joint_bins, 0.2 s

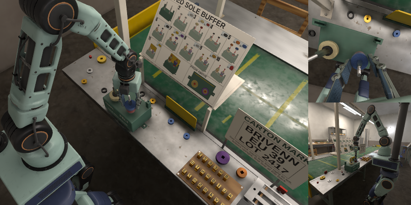R joints 5 25 7 128 -6 27 -25, 401 10 147, 0 1 -100, 53 -85 0, 52. Torso joints 398. Base. Camera 36 -508 1060, 40 41 -82, 72 -70 0

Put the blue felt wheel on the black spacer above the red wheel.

127 128 128 128 128 128 129 115 128 128 128 128
